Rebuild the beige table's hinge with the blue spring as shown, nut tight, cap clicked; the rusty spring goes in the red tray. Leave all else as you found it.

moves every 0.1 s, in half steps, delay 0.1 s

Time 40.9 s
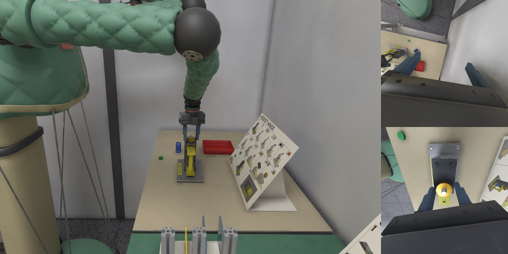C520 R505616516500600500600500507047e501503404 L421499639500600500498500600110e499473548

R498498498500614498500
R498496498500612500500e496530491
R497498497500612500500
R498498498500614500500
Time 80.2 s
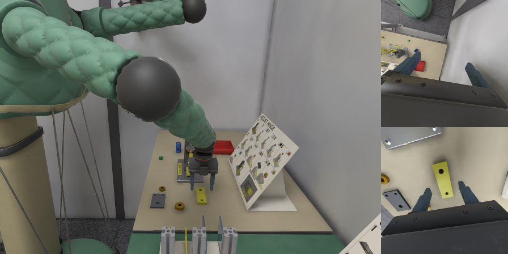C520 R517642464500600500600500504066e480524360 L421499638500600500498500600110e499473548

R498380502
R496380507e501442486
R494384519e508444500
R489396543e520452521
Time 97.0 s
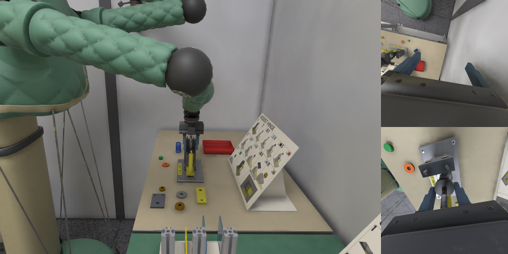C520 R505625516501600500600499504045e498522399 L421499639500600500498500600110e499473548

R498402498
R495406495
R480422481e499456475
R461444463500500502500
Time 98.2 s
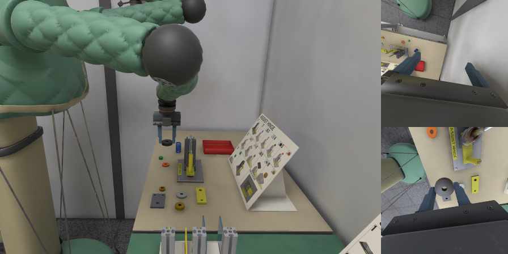C520 R477615490500600500600500504045e489516373 L421499638500600500498500600110e499473548

R487604487e491564504
R495606497e494564517
R496608499e493566521
R496606501e491566521
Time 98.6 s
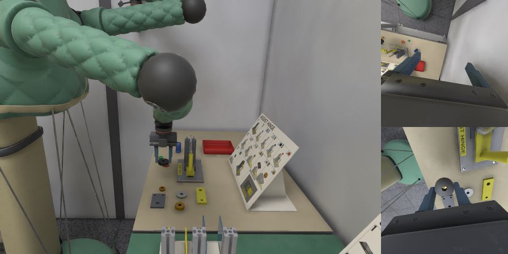C520 R476637488500600500600500504045e487529375 L422499638500600500498500600110e499473547

R498592500e492556517
R498572500e493544513
R498550500e495532511
R498528500e496520507
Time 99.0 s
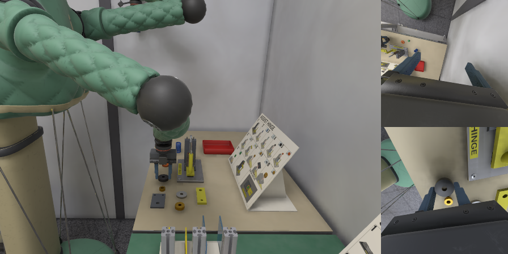C520 R476653488500600500600500504045e486539378 L421499638500600500498500600110e499473547

R498510500e499508504
hold
hold
R498500500500500500515
hold
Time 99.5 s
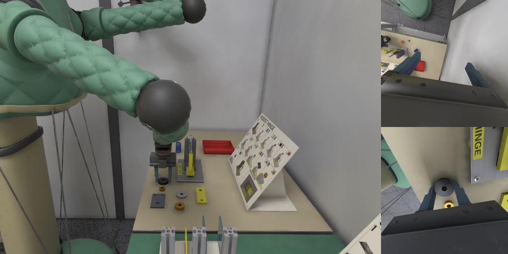C520 R476655488500600500600500504045e485539378 L421499638500600500498500600110e499473547

hold
R498498500
R498486500
R498468500
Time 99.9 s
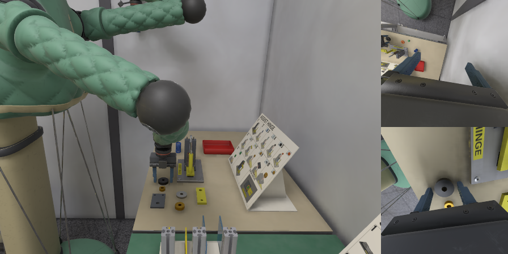C520 R476655488500600500600500504060e485539378 L421499638500600500498500600110e499473547

R498442500504500499500
R498412502508496500500e503450470
R497392503512494501500e500438461
R497384503516492501500e495434456
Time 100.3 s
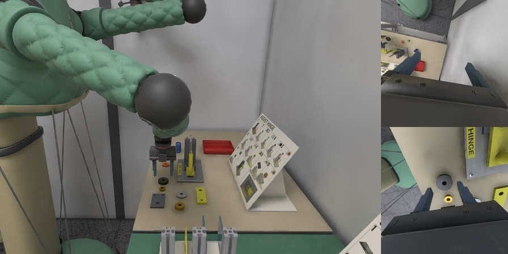C520 R476642488500600504600500505060e486530373 L421499638500600500498500600110e499473548

R501382506518492502500e490438453
R504384509518492502500e491436459
R518392520516490501500
R535402536516490503500
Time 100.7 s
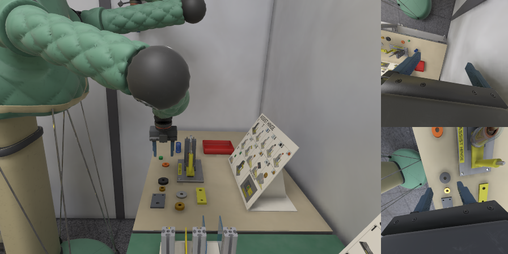C520 R477618490499599516599499511060e484517364 L421499638500600500498500600110e499473548

R554424553516492503500
R571448567518492504500
R580472575518492504500e523502544
R583486578518492504500e526510551
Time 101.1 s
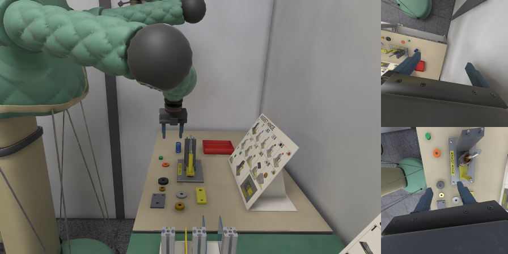C520 R489604501495596527598500517060e487513368 L421499638500600500498500600110e499473547

R577500570516492501500
R559520556514492501500
R539544537512494501500
R515570516
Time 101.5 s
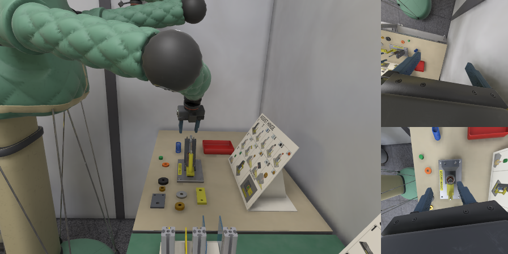C520 R504606515491593536597500523060e490518376 L422499638500600500498500600110e499473548

R502588502e496558518
R497594497e496556520
R497588497e495554521
R496576499e494550517
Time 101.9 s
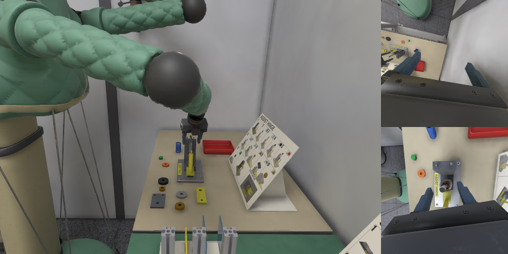C520 R505624516491592538597500524060e489529380 L421499638500600500498500600110e499473548

R496554499e497536516
R496536499
R498516500
hold
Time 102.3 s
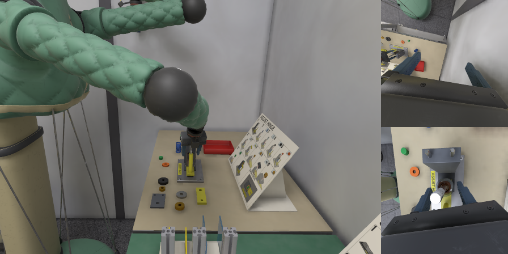C520 R505635516491592538597500524060e489534381 L421499638500600500498500600110e499473548

hold
hold
R498498500500500500460
R498498500500500500460
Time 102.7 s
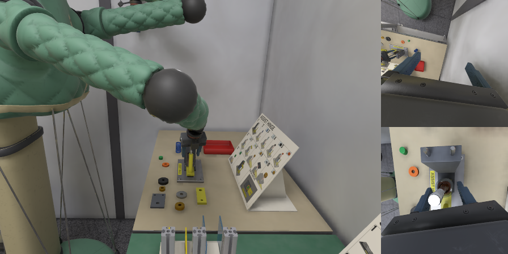C520 R505635516491592538597500524058e489534381 L421499638500600500498500600110e499473548

R498498500500500500460
R498498498500500500460
hold
hold
R496488499
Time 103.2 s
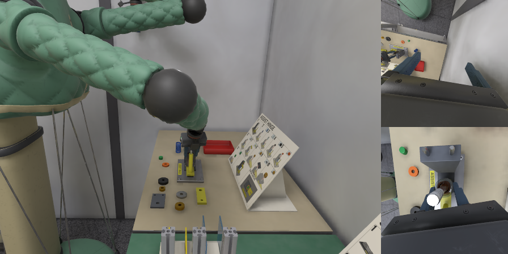C520 R505636516491592538597500524041e488534381 L421499638500600500498500600110e499473548

R496472499
R498444500
R498414500
R498394500e509446488
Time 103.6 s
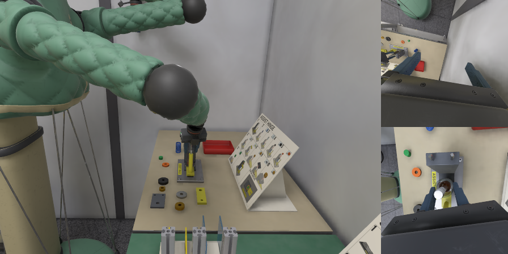C520 R505626516491592538597500524041e489529379 L421499638500600500498500600110e499473548

R496386499e509440488
R498386500e507440487
R498390500
R484402497
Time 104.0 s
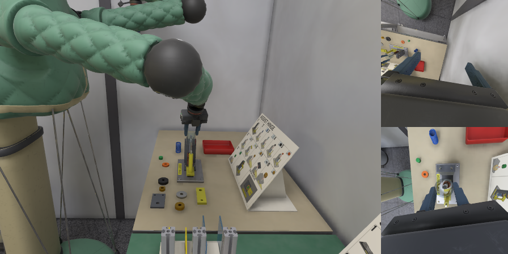C520 R505603516491592538597500524041e490516376 L421499638500600500498500600110e499473548

R461430491
R432458483
R409486476e487498475
R397516473e485516474
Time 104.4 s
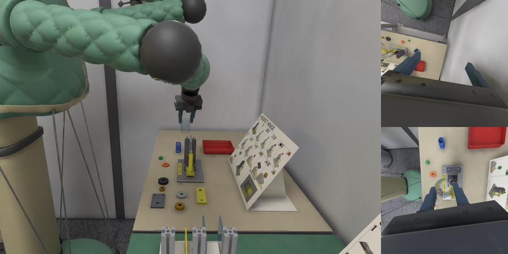C520 R493593513491592538597500524041e488511370 L421499638500600500498500600110e499473548

R401540476e486532481
R420566480e488550491
R444588486e488562497
R469602493e490568506
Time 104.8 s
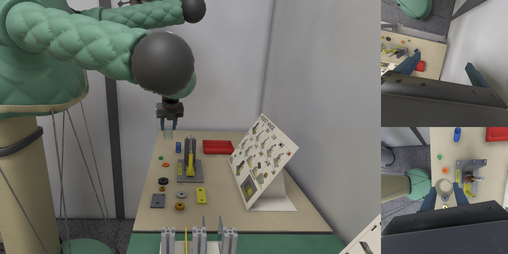C520 R477606509491592538597500524041e486520368 L421499638500600500498500600110e499473547

R484608497e491568512
R492608498e490568516
R496610499e490566516
R498602500e491560521
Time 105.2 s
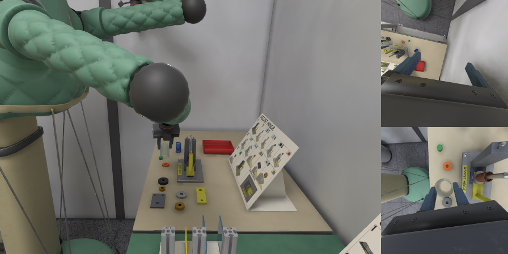C520 R475629508490592538597500524041e484533370 L422499638500600500498500600110e499473547

R498588500e492552519
R498562500e495536515
R496540499
R498520500
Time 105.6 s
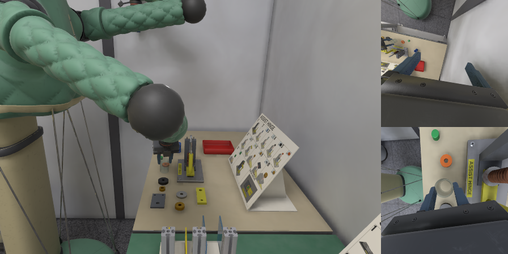C520 R475644508491592538597500524041e482542373 L421499638500600500498500600110e499473547

hold
hold
R498500500500500500514
hold
hold
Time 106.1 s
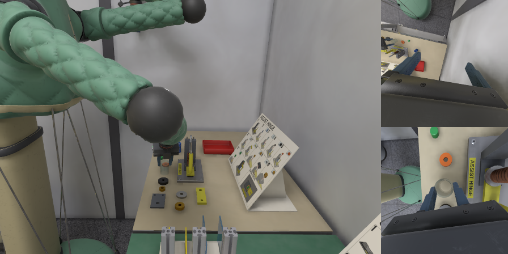C520 R475645508491592538597500524041e482542373 L421499638500600500498500600110e499473547

hold
R498494500
R498480500
R498462500
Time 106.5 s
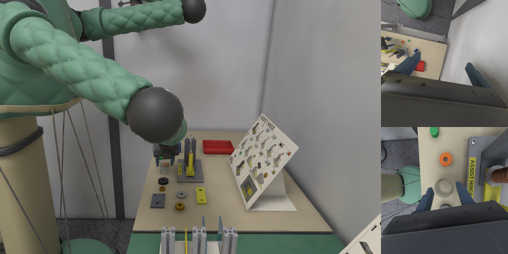C520 R475645508491592538597500524055e482542373 L421499638500600500498500600110e499473547

R498432500e510462492
R496410499e512448490
R500394500e515438489
R502394502e513440488
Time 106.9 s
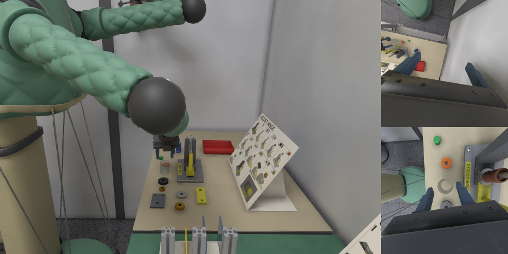C520 R475630508491592538597500524055e484532370 L421499638500600500498500600110e499473548

R515396505e514438493
R533404509e514442501
R556420514e516448510
R576440519e518458520
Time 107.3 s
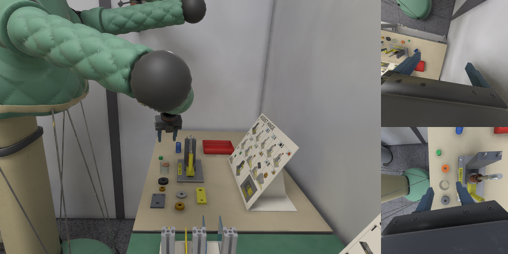C520 R480610510491592538597500524055e486520369 L421499638500600500498500600110e499473547

R591462524e519470525
R595484525
R582508520
R558530515
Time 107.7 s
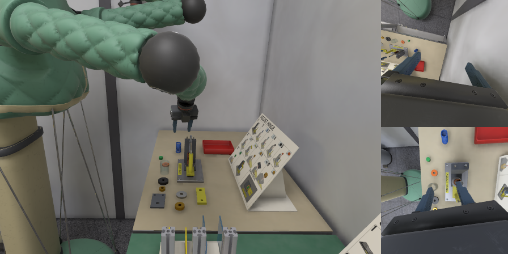C520 R499604514490592538597500524055e490516375 L422499638500600500498500600110e499473547

R531558507
R510578502
R498592498e497556522
R496594499e498554526
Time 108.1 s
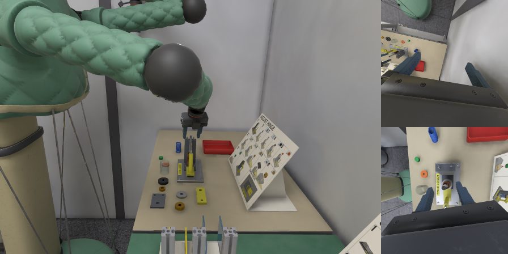C520 R505617516490592538597501524055e490525379 L421499638500600500498500600110e499473548

R496582499
R496568499
R498544498
R498528500
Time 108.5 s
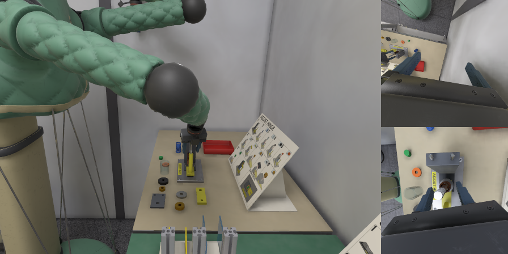C520 R505634516490592538597500524055e489533381 L421499638500600500498500600110e499473548

R498510500
hold
hold
hold
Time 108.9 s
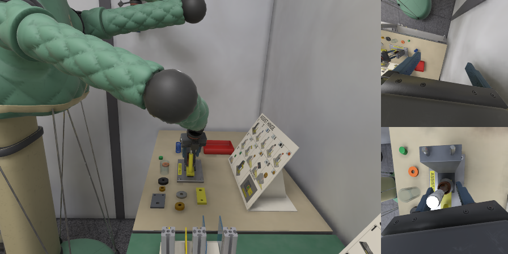C520 R505636516491592538597500524055e489534382 L421499638500600500498500600110e499473548

R498498498500502500460
R498498498500500500460
R498496500500500500460
hold
R498498500500500500466
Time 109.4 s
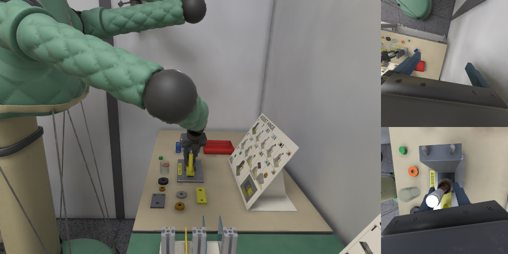C520 R505636516491592538597500523030e489534382 L421499638500600500498500600110e499473548

hold
R496488499
R496472499
R498442500
